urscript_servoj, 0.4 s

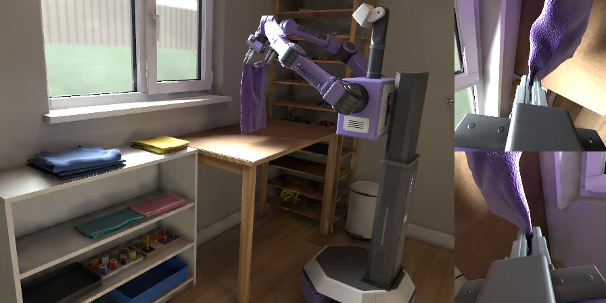R joints 134 10 65 50 -37 -97 -25, 663 -98 1215, 53 0 -85, 85 0 53, 11. L joints 124 12 87 50 -52 -108 -17, 663 98 1215, 53 0 -85, -85 0 -53, 6. Torso joints 669. Base. Camera -462 1709 1243, 59 -77 -25, -79 -62 3
servoj([2.3376, 0.1754, 1.1366, 0.8795, -0.6435, -1.6849, -0.4359]) # right
rq_move(226) # right
servoj([2.1660, 0.2167, 1.5155, 0.8794, -0.9111, -1.8892, -0.3053]) # left
rq_move(238) # left
set_torso([0.669])
set_base([0.000, 0.000, 0.0000])

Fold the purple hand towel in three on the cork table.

servoj([2.3392, 0.1770, 1.1365, 0.8829, -0.6442, -1.6838, -0.4346]) # right
rq_move(237) # right
servoj([2.1668, 0.2184, 1.5159, 0.8833, -0.9122, -1.8880, -0.3055]) # left
rq_move(240) # left
